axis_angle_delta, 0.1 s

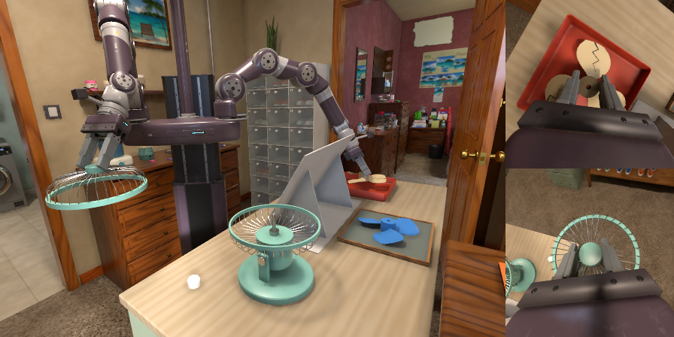R 465 -118 279, 62 -16 -77, -25 -97 0, 42. L 1 751 82, 16 48 -86, 95 -31 0, 38. Base. Camera 1057 235 407, -96 2 -26, 4 100 -5

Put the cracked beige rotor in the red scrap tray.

right position: 0.0 0.0 0.0; gripper: 3.2
left position: 0.1 -0.2 -2.5; gripper: 0.0
base: 0.0 0.0 0.0
